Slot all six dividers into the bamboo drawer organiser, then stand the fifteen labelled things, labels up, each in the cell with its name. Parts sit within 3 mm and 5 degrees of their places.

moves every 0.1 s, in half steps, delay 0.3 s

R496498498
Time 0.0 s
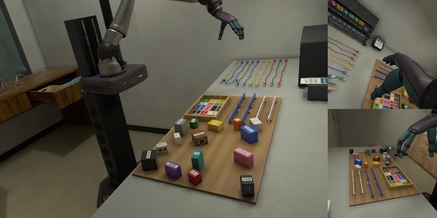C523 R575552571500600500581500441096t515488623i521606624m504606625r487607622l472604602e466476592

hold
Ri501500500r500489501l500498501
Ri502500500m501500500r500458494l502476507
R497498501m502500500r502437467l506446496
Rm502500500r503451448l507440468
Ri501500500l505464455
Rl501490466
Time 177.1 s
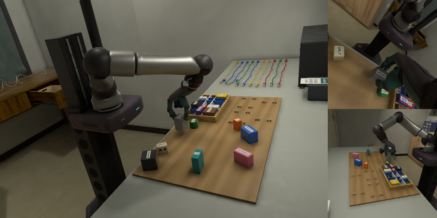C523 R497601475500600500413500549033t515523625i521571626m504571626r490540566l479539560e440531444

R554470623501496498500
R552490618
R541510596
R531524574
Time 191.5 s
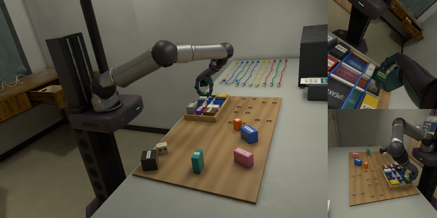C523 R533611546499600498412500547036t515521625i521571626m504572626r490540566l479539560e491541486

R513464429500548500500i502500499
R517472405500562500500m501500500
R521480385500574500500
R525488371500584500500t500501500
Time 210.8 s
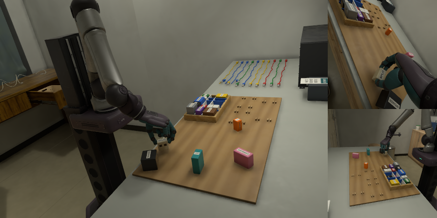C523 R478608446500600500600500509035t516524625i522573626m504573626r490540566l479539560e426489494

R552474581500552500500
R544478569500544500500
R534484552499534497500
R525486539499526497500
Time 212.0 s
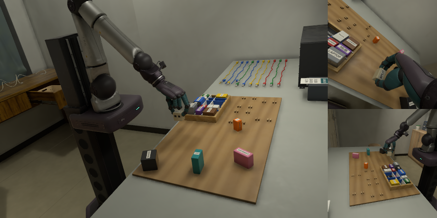C523 R497598475500600500587500451035t516524625i522573626m504573626r490540566l479539560e415486517

R528488540500528500500
R537484551500534500500
R541480557499538497500
R547480564499544497500
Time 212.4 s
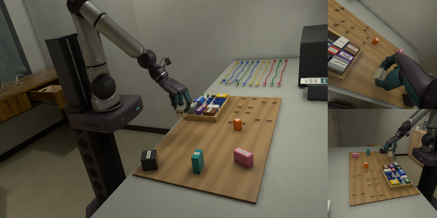C523 R500596480500600500581500442035t516524625i522573626m504573626r490540566l479539560e415486517

R559480584499558497500
R576484611501572498500
R590490630501582498500
R593498638500588500500
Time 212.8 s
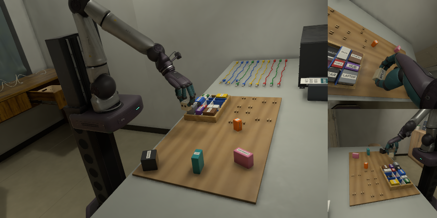C523 R507594490500600500566500425035t516524625i522573626m504573626r490540566l479539560e420486514

R592508640500590500500
R590516639500590500500
R584524630498584499500
R576528617498576499500
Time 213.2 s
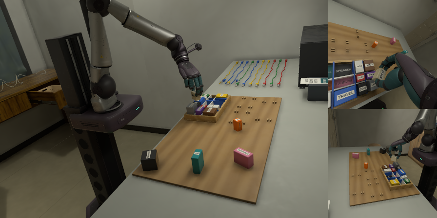C523 R524592514501600500518500402035t516524625i522573626m504573626r490540566l479539560e448492512

R561534596500562500500
R546538574500548500500
R531538550500534500500
R521536533501522498500
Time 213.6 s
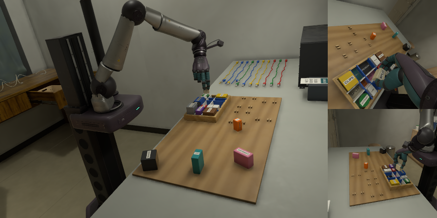C523 R536596533501600499477499403035t516524625i522573626m504573626r490540566l479539560e473508522

R511526516
R504518506
hold
hold
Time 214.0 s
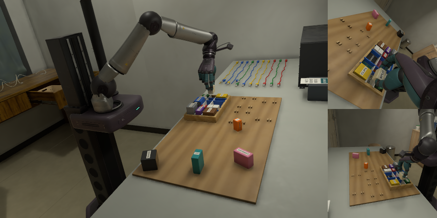C523 R542603542500600499459499409035t516524625i522573626m504573626r490540566l479539560e481517528

R498500499
hold
hold
hold
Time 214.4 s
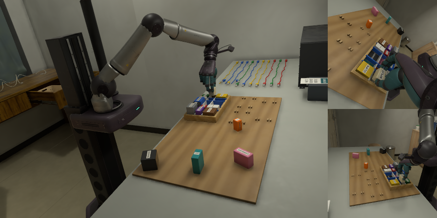C523 R543605542501600499458499409035t516524625i522573626m504573626r490540566l479539560e482518528

hold
R496498498
hold
hold
R496498498
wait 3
R496502498503502499500
R496506498503504497500
R496510498
R496510498
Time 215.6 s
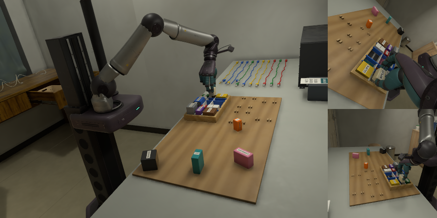C523 R542605542501600499458500409035t516524625i522573626m504573626r490540566l479539560e482517528

R498510499
R498512499
R498512499
R498512499
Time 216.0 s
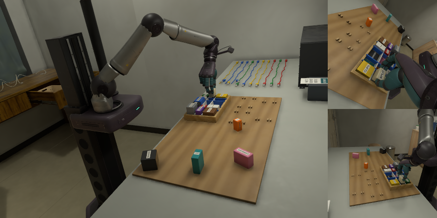C523 R542607542502600500456501410035t516524625i522573626m504573626r490540566l479539560e482518527

R496512498
R496512498
R496512498
R498512499
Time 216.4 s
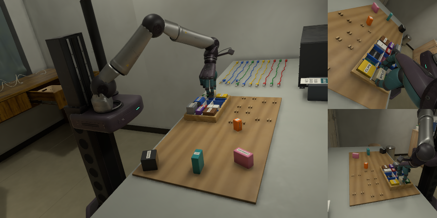C523 R542609542502600500456501410035t516524625i522573626m504573626r490540566l479539560e483518528

R498512499
R498508499
hold
hold
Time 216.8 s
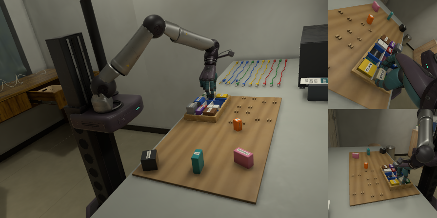C523 R542611542502600500456501410035t516524625i522573626m504573626r490540566l479539560e483519528

hold
Rt499501499i500496499m500497499
R498494499t500501500i500499500m500499500
R498492499t500498500i500503500m500502500
R497488501t500497500i500505500m500505500
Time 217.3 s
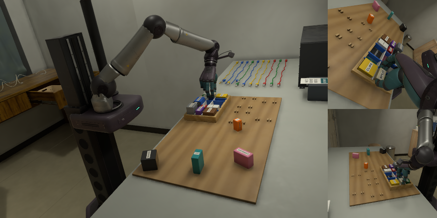C523 R542612542502600500456501410035t516523625i522573626m504573626r490540566l479539560e484520528

R496482500t500489499i500510499m500511499
R495472496t500482498i501516499m501517499
R485462480500498500500t500486499i501511500m502511500e482476481
R472454460500496500500t499493500i501505500e470460468
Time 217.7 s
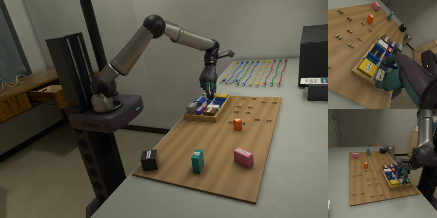C523 R542611542502600500456501410046t516517625i522579626m504578626r490540566l479539560e483519528

R453452432500494500500i501500500m501500500
R437454408500492500500i501499500
R423460386500488500500t500501500
R412466371499488502500
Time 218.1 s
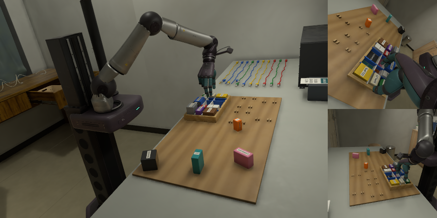C523 R539604537502600500458501409071t515504625i523589626m506589626r490540566l479539560e478513523

R405478361499486502500e399430446
R402488358499486502500e397440451
R402494358499486502500
R402498358499486502500
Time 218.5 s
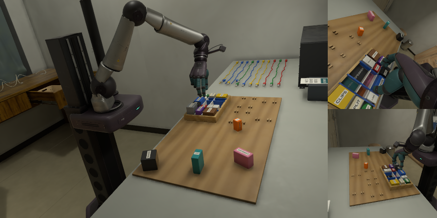C523 R526598516502600501464501407069t515505625i524589626m506589625r490540566l479539560e463500514

R402500358499486502500
R400500357500486500500
R400500357498486499500
R400500357497486501500
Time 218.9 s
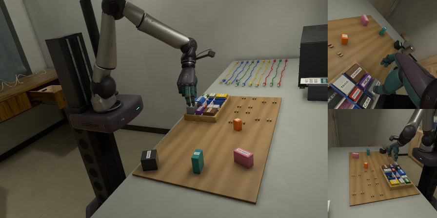C523 R508598489501600501474501404069t515505625i524589626m506589625r490540566l479539560e446491508

R402500358497486501500
R402500358499488502500
R402500358500488500500
R402500358500488500500
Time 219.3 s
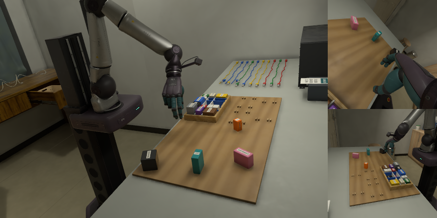C523 R494598468501600500481501402069t515505625i524589626m506589625r490540566l479539560e432487509

R407502366497486501500
R415504379497488501500
R429508397497490501500
R443512415498492499500
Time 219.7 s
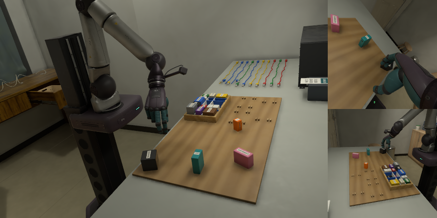C523 R478599444500600501488501401069t515505625i524589626m506589625r490540566l479539560e425487508

R459518439498494499500
R471520457
R482518475
R490514487
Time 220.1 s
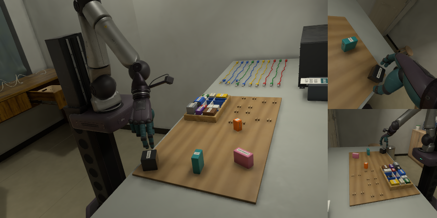C523 R468601428500600501494501400069t515505625i524589626m506589625r490540566l479539560e426487505

R494508493
hold
hold
hold
